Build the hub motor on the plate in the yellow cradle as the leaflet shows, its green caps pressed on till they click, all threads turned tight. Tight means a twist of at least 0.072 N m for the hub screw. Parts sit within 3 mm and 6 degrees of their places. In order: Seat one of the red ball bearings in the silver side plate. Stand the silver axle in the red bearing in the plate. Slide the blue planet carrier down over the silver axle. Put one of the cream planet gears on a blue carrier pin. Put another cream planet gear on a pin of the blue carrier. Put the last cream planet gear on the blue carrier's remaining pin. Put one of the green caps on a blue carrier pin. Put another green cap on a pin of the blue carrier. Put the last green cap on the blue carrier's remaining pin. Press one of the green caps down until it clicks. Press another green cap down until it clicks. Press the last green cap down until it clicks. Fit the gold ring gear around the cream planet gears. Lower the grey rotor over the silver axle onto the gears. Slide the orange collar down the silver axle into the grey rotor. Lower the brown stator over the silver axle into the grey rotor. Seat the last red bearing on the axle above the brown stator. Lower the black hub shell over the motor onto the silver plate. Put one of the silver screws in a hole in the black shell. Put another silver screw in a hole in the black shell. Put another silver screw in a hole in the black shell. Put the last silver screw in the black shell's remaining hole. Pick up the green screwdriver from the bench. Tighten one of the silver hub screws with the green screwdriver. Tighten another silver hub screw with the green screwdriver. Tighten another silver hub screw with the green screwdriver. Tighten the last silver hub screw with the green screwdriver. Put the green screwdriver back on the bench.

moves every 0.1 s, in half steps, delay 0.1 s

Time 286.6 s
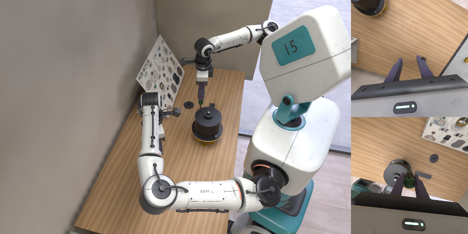C549 R518708461500600500501500600033e588644489 L469711392500600500525500403050e477653318

R498500501500392500500
R500500500500392500500e498516506
R500500500500392500500
R500500500500392500500
R498500499500392500500e495512503
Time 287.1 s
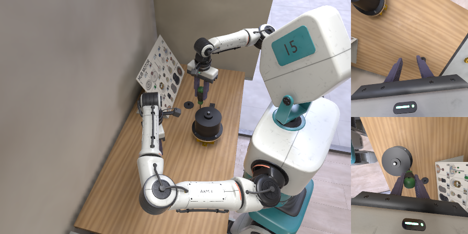C549 R518708461500600500414500551033e586650491 L469711392500600500525500403050e477654318

R498500499500392500500
R499500498500390500500
R501500498500390500500
R501498498500394500500
R500500500500408500500e494504498
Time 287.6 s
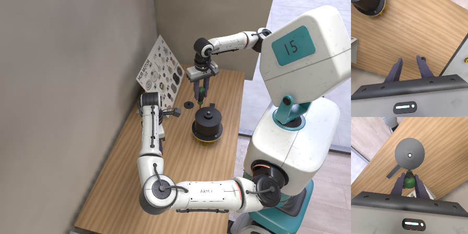C549 R517708461500600500413500451033e585654492 L469711392500600500525500403050e477653318

R500500500502428501500
R501500498502458501500
R500500500
hold
hold
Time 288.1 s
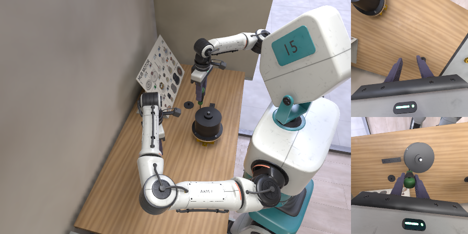C549 R518708460500600500451500413033e584656492 L469711392500600500525500403050e477653318

R501508498
R501514498500504500500
R500510500500530500500
R499504502498560499500
R499504502498584499500
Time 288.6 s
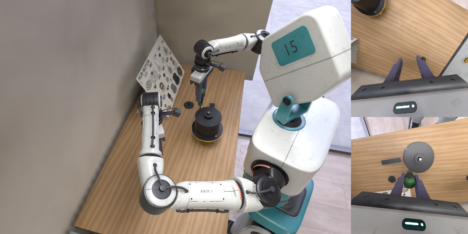C549 R517709460500600500447500415033e584656492 L469711392500600500525500403050e477653318

R499504502500602500500
R500504500500610500500e507484498
R502504501500610500500
R501504502500610500500
R501504502500610500500
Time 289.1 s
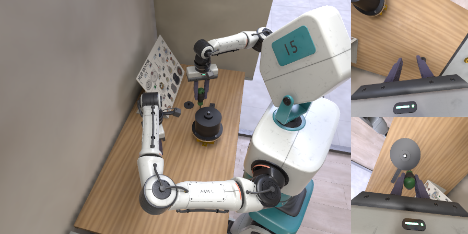C549 R517709461500600500400500497033e585653491 L469711392500600500525500403050e477653318

R502504501500610500500e507482496
R502504501500610500500
R502504501500610500500
R502504501498610499500
R502504501498610499500e504480493
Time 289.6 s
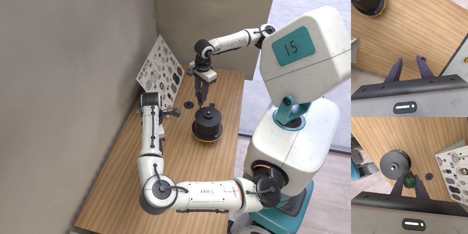C549 R518709461500600500447500585033e587649490 L469711392500600500525500403050e477654318

R502504499501610498500
R501504498501610498500
R502504499500608500500
R502504499498608499500
R501504498498610499500e503476488
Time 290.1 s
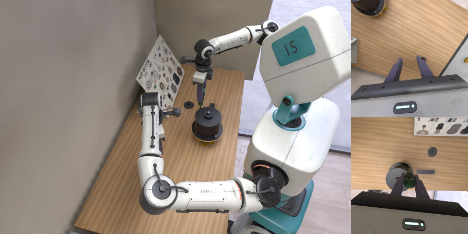C549 R518709461500600500538500593033e588644488 L469711392500600500525500403050e477654318

R501504498499610498500
R501504498501608498500
R501504498498608499500
R501504498498606499500
R499504498498594499500e500476484
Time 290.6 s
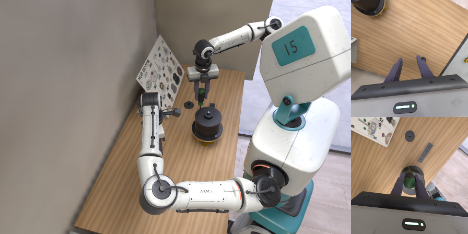C549 R518709460500600500600500504033e589638485 L469711392500600500525500403050e477653318

R499504498498574499500
R499504498500542500500
hold
R500504500498502499500
hold
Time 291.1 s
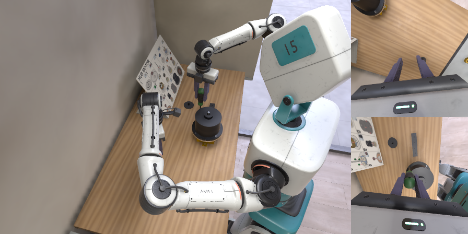C549 R518709460500600501587501451033e589633482 L469711392500600500525500403050e477653318

hold
R501496498
R501490498498494499500
R500488500498468499500
R501494502500440500500
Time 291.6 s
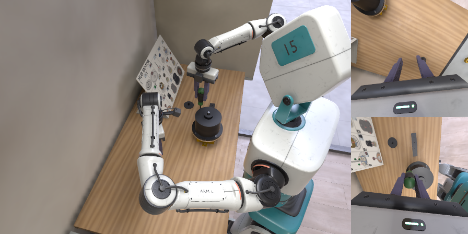C549 R518708460500600500588500452033e589633482 L469711392500600500525500403050e477653318

R501500502502416501500
R500500500500400500500
R500500500500392500500
R499500502500392500500
R501500502500392500500e497518510
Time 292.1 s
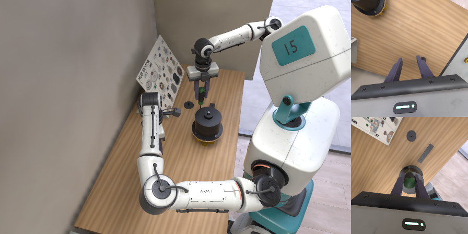C549 R518708460500600500595500531033e589639486 L469711392500600500525500403050e477653318

R501500502500392500500
R500500500500392500500
R500500500500392500500
R498500501500392500500e496518507
R498500499500392500500
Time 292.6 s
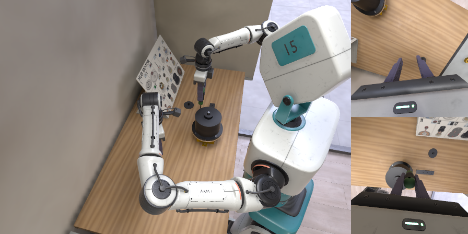C549 R518708461500600500522500598033e588645489 L469711392500600500525500403050e477653318

R498498499500392500500
R500500500500390500500e496514505
R499500502500390500500
R500500500500392500500
R498500499500392500500
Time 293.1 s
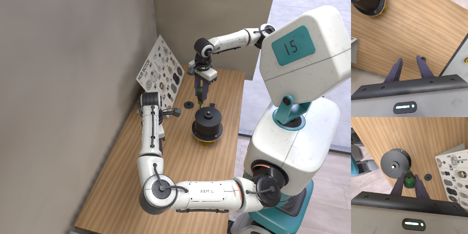C549 R518708461500600500426500568033e586649491 L469711392500600500525500403050e477653318

R498500499500392500500
R499500498500392500500e494510500
R499500498500392500500
R501498498500392500500
R500500500501394498500
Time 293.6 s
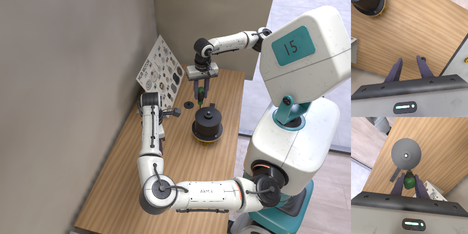C549 R517708461500600500404500471033e585654492 L469711392500600500525500403050e477654318

R500500500502406501500
R501500498500426500500
R500500500500458500500
hold
hold
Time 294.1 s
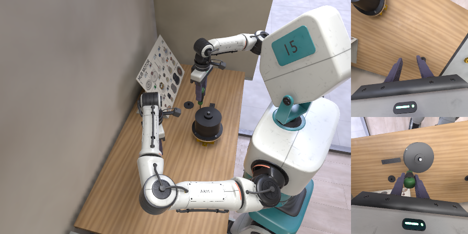C549 R517708460500600500450500413033e584657492 L469711392500600500525500403050e477653318

R501506498
R501514498500504500500e502498501
R500512500500530500500
R499504502500560500500
R499504502500586500500
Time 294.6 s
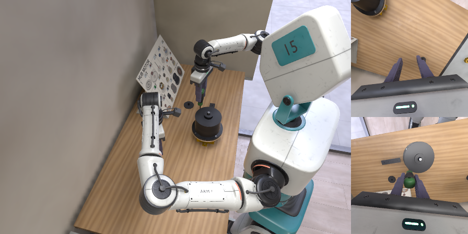C549 R517709460500600500443500418033e584657492 L469711392500600500525500403050e477653318

R499504502500602500500
R501504502500608500500e505484497
R501504502500610500500
R501504502500610500500
R502504501500610500500
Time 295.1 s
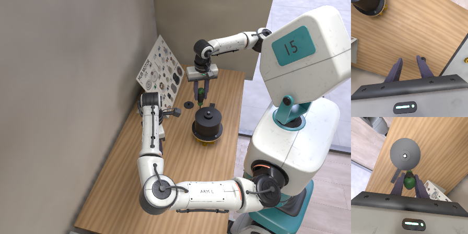C549 R517709461500600500400500497033e585654491 L469711392500600500525500403050e477653318

R502504501500610500500
R502504501500610500500e507482496
R502504501498610499500
R502504501498610499500
R502504501500610500500
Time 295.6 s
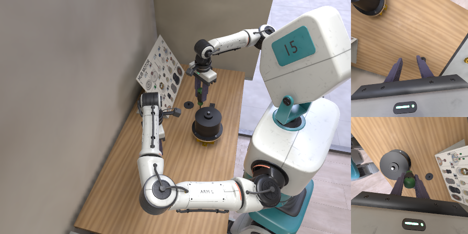C549 R518709461500600500447500585033e587650491 L469711392500600500525500403050e477654318

R502504499501610498500e504478493
R502504499501608498500
R502504499500608500500
R502504499498610499500
R501504498499610498500e501478488
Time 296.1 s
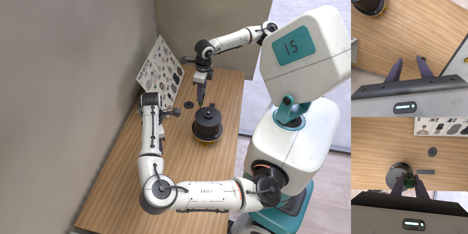C549 R518709461499600500547500588033e588644489 L469711392500600500525500403050e477653318

R499504498499608498500
R501504498499608498500
R501504498500610500500
R501504498500606500500e502476484
R501504498498592499500
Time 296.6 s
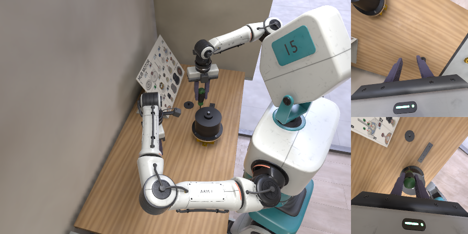C549 R518710460500600500600500503033e589639486 L469711392500600500525500403050e477653318

R498504499498574499500
R501504498498542499500
R501504498
R501504498500502500500
hold
